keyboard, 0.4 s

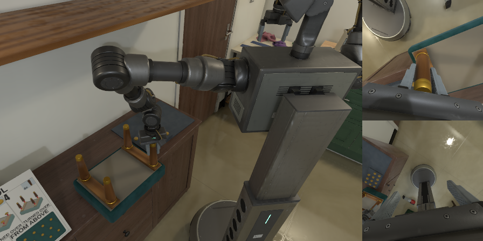R 449 389 1104, 0 100 0, 99 0 13, 110. L -77 796 733, 0 100 0, -95 0 -30, 32. Base. Camera 970, 4 64 77, 100 -6 0

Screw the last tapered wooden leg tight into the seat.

L> a1 e35 z11
